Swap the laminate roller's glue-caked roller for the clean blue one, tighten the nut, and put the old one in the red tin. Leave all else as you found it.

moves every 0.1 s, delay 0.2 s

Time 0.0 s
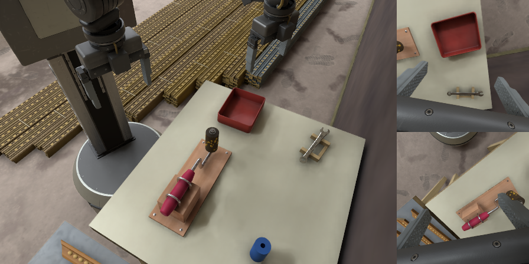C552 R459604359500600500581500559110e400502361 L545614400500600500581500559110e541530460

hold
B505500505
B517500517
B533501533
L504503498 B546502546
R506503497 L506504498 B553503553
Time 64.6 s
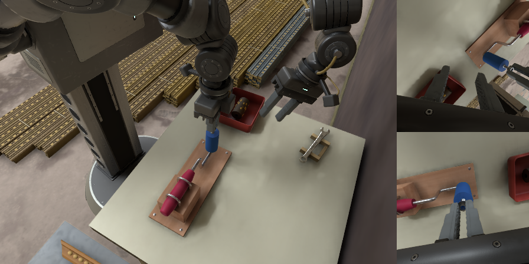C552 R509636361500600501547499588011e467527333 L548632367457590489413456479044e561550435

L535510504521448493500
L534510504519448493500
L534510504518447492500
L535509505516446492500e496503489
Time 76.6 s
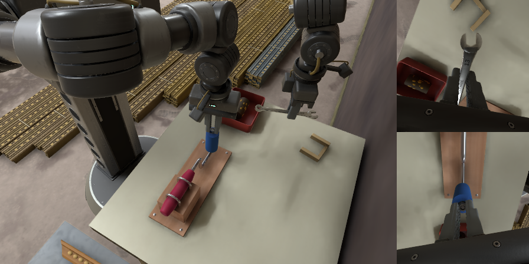C552 R509639361500600500407500536011e470548320 L561635371500600500482500402012e558547429

R500500499500552500500
R500500500500530499500
R500500500500511500500
hold
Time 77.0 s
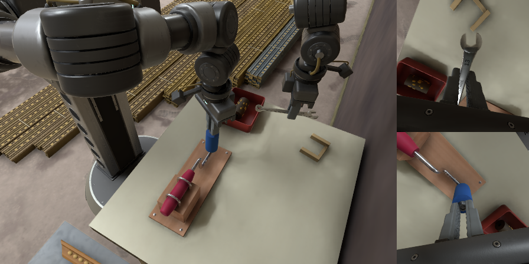C552 R509639361500600500457499590011e470548320 L561635371500600500482500402012e558547429

hold
R500499500500500499510
R500499500500500499509
hold
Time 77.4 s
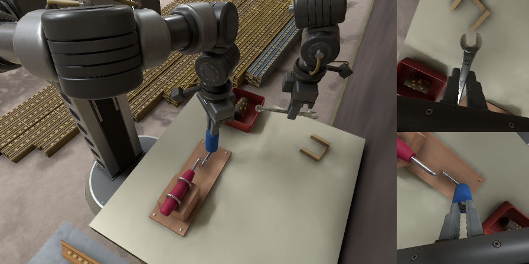C552 R509639361500600500461499592011e470548320 L561635371500600500482500402012e558547429

hold
R500500500500496500500
R500500500500475500500e500492505
R500500500499453500500
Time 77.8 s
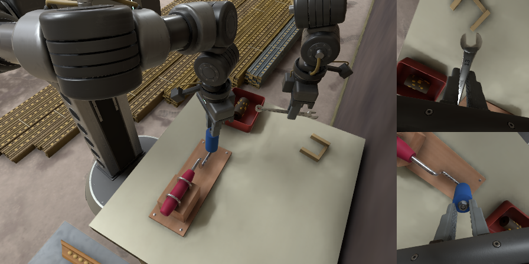C552 R510639361500600500461500592021e469548320 L561635371500600500482500402012e558547429

R499500500499438500500
R499500500500435500500
R499500500500433500500e499485509
R500500500500433500500
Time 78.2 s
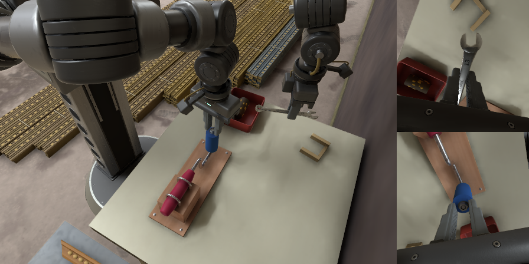C552 R510639361500600500416500554020e469545322 L561635371500600500482500402012e558547429

R500499500500434500500
R500499500500434500500
R500500500500435500500e499486510
R500500500500434500500
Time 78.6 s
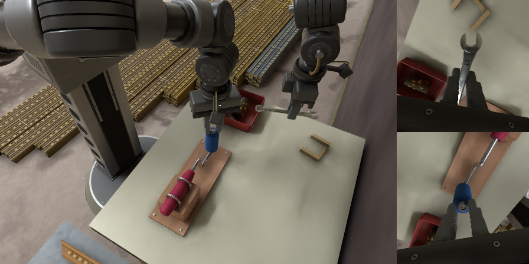C552 R509639361500600500405500470020e469540325 L561635371500600500482500402012e558547429

R499500500500434500500
R499499500500433499500
R500500500500433499500
R500500500500435500500e499493507
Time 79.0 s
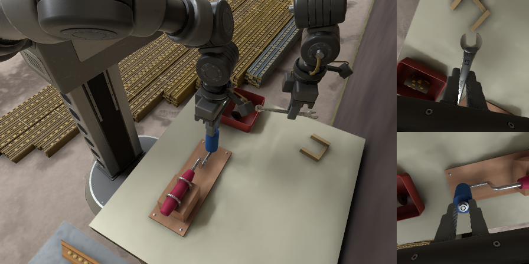C552 R509639361499600500462500408020e469535329 L561635371500600500482500402012e558547429

R500500500500435500500e500498503
R500499500500434500500e500500500
R500499500500434499500e500500499
R499500500500433500500e500500500
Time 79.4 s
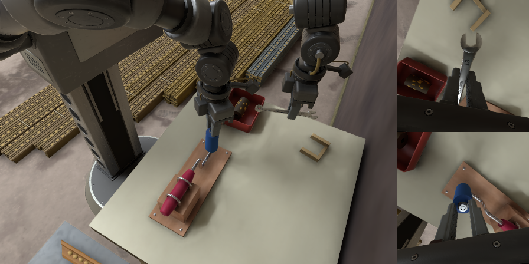C552 R510639361500600500546500411020e468532331 L561635371500600500482500402012e558547429

R500500500500434500500e500500500
R500500500500434500500e500500500
R500500500500434500500e500500500
R500500500500434500500e500500500
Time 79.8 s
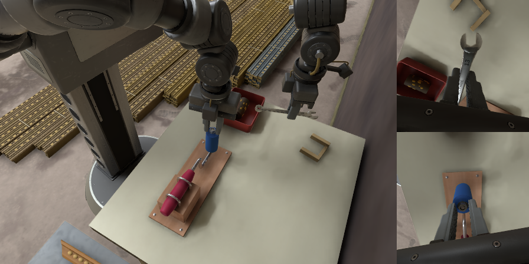C552 R509639361500600500597500478020e468532331 L561635371500600500482500402012e558547429

R500500500500433500500
R500499500500437500500
R499500500500458500500
R499500500500481500480
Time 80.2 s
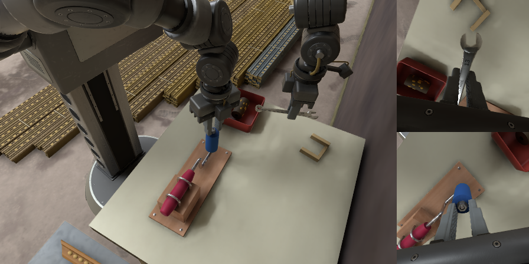C552 R510639361500600500580500560020e468531331 L561635370500600500482500402012e558547429

hold
hold
hold
R500500500500505499500
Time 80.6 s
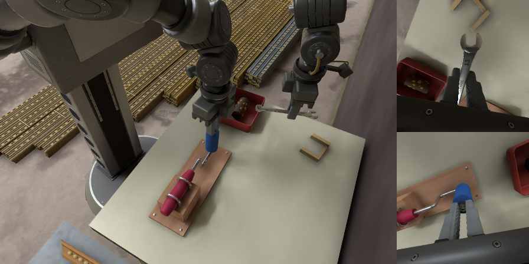C552 R509639361500600500561500579011e468530333 L561635371500600500482500402012e558547429

R500500500500525500500
R500500500500547500500
R500500500500561500500
R500500500500565500500
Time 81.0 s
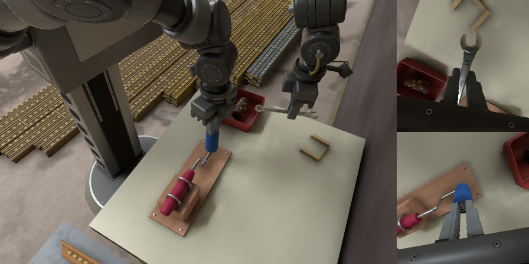C552 R509639361500600500575500566011e468530333 L561635371500600500482500402012e558547429

R500500500500566500500
R500500500500566500500
R500500500500566500500e501511491
R500500500500566500500
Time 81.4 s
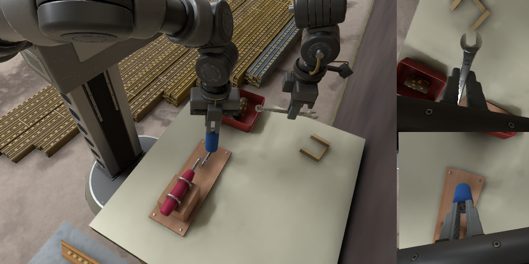C552 R509639361500600500599500487011e469535328 L561635371500600500482500402012e558547429

R500500500500567500500
R500500500500567500500
R500500500500567500500
R501500500500566500500
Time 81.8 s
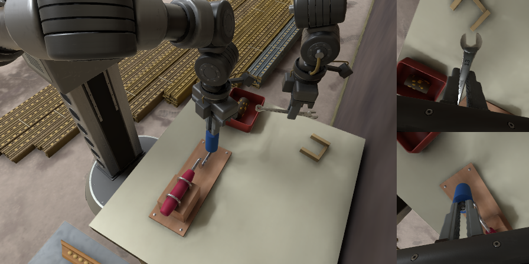C552 R509639361500600500554500416011e469540324 L561635371500600500482500402012e558547429

R501500500500566500500e501511495
R501500500500566500500
R501500500500566500500
R501500500500567500500e500503498
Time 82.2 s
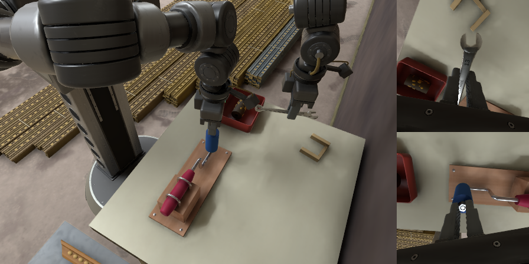C552 R509640361500600500470500405011e470546321 L561635371500600500482500402012e558547429

R501500500500566499500
R501500500500565499500e499497500
R500500500500565500500e499499499
R500500500500566500500e499498500
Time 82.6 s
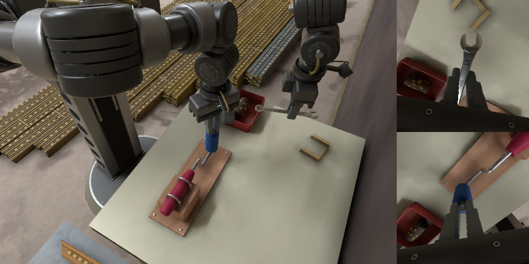C552 R509640361500600500408500462011e470548320 L561634371500600500482500402012e558547429

R500500500500566500500e500498501
R500500500500566500500
R500500500500566500500e500499500
R500500500500562500500e499499499
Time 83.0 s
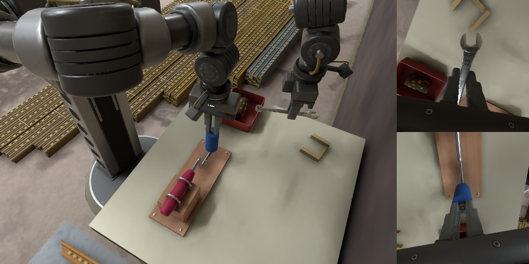C552 R509640361500600500411500545011e470548320 L561635371500600500482500402012e558547429

R500500500500543500500
hold
R500500500500505499500
hold
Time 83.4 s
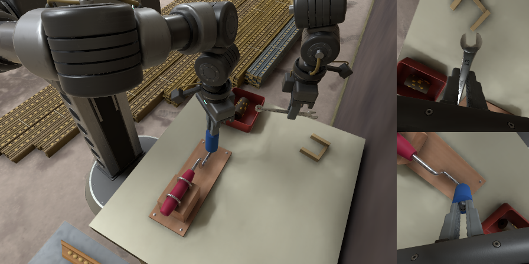C552 R509640361499600500460500592011e470548320 L561635371500600500482500402012e558547429

hold
hold
R500500500500499500510
R500500500500500500509
R500500500500500500500
